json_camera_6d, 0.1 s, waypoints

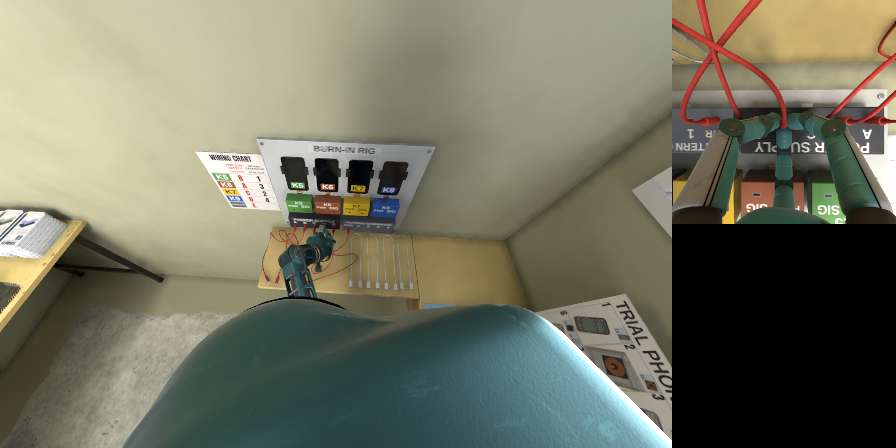R -49 27 872, 8 -48 87, -84 -51 -20, 4, tips 0 -12 152, 10 6 151, -6 4 148. Base. Head -30 57. Camera 855, 0 -54 -84
{"arm": {"position": [-0.049, 0.027, 0.872], "rotation": [-0.540, 0.715, 0.445, -0.838, -0.508, -0.199], "gripper": 0.004, "thumb": [0.000, -0.012, 0.152], "index": [0.010, 0.006, 0.151], "middle": [-0.006, 0.004, 0.148]}, "base": [0.000, 0.000, 0.000], "head": [-0.516, 1.001]}

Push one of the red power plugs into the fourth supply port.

{"arm": {"position": [-0.049, 0.023, 0.876], "rotation": [-0.538, 0.720, 0.439, -0.839, -0.505, -0.200], "gripper": 0.010, "thumb": [0.000, 0.009, 0.139], "index": [-0.016, -0.009, 0.132], "middle": [0.010, -0.006, 0.135]}, "base": [0.000, 0.000, -0.001], "head": [-0.504, 0.998]}
